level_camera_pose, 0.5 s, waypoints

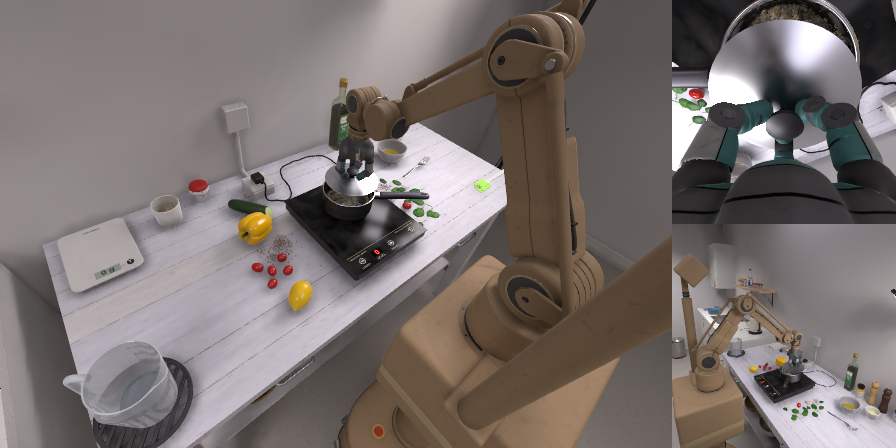R 105 569 776, 0 100 -2, -85 1 52, 27, tips 0 -24 118, 21 12 119, -21 12 118. Camera 755, 7 72 69, 100 -9 0
R526642444500600498415501552027t500500500i500500500m500500500

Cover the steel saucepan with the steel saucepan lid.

R525647440500600497415502552012t500511494i486491490m513492491
